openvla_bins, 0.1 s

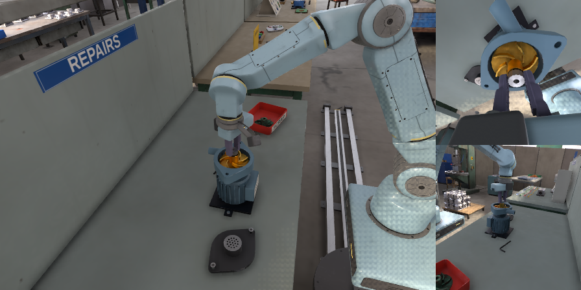R 35 15 733, 5 79 61, 66 -48 58, 22. Camera 648, -6 -79 -61

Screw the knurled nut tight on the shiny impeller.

127 127 129 131 161 153 59
